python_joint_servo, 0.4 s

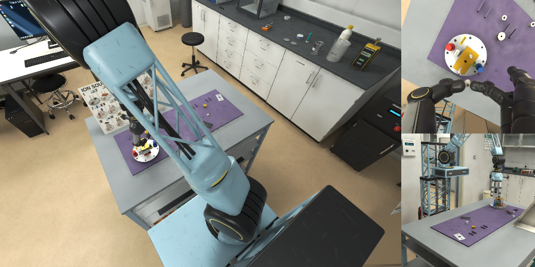R joints -25 34 -22 120 25 30 45, 610 63 143, 0 -1 -100, 49 -87 0, 8, tips 0 -18 157, 30 94 177, 0 14 160, -30 108 170. Torso joints 631. Base. Camera 0 160 914, 49 -36 -79, -59 -81 0
arm.servo_j([-0.439, 0.600, -0.390, 2.099, 0.435, 0.521, 0.784])
arm.gripper.move(0.008)
arm.move_thumb(0.000, -0.018, 0.157)
arm.move_index(0.030, 0.094, 0.177)
arm.move_middle(0.000, 0.014, 0.160)
arm.move_ring(-0.030, 0.108, 0.170)
torso.move(0.631)
base.move(0.000, 0.000, 0.000)

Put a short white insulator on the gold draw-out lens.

arm.servo_j([-0.467, 0.601, -0.378, 2.092, 0.443, 0.527, 0.799])
arm.gripper.move(0.000)
arm.move_thumb(0.000, -0.013, 0.155)
arm.move_middle(0.000, 0.007, 0.156)
arm.move_ring(-0.030, 0.109, 0.170)
torso.move(0.629)
